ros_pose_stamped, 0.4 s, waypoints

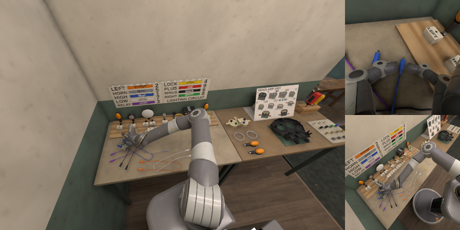R 709 236 13, 63 50 -59, 71 -68 19, 17, tips 0 -21 158, 30 124 157, 0 19 160, -30 125 157. Base. Camera 14 123 893, 64 -29 -71, -41 -91 0
pose: {position: {x: 0.7089, y: 0.2360, z: 0.0132}, orientation: {x: -0.802, y: -0.389, z: -0.442, w: 0.098}}
gripper: {position: 0.0168}
thumb: {thumb_x: 0.0000, thumb_y: -0.0213, thumb_z: 0.1584}
index: {index_x: 0.0303, index_y: 0.1244, index_z: 0.1573}
middle: {middle_x: 0.0000, middle_y: 0.0188, middle_z: 0.1601}
ring: {ring_x: -0.0303, ring_y: 0.1249, ring_z: 0.1566}
base: {forward: 0.0000, left: 0.0000, turn_left: 0.000}

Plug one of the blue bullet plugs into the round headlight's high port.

pose: {position: {x: 0.7089, y: 0.2355, z: 0.0075}, orientation: {x: -0.802, y: -0.388, z: -0.443, w: 0.099}}
gripper: {position: 0.0062}
thumb: {thumb_x: 0.0000, thumb_y: -0.0163, thumb_z: 0.1574}
index: {index_x: 0.0303, index_y: 0.1235, index_z: 0.1582}
middle: {middle_x: 0.0000, middle_y: 0.0138, middle_z: 0.1601}
ring: {ring_x: -0.0303, ring_y: 0.1244, ring_z: 0.1570}
base: {forward: -0.0001, left: 0.0000, turn_left: 0.000}
